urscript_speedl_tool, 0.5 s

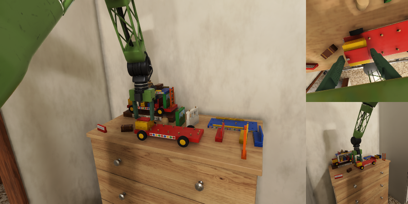R -65 306 833, 0 100 0, 90 0 -44, 74. Base. Camera 391, -2 27 96, 100 8 0

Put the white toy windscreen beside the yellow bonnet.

speedl(in_tool([0.098, 0.104, -0.077, -0.01, 0.00, 0.14]), a=5)
rq_move(165)
set_base([0.000, 0.000, 0.000])
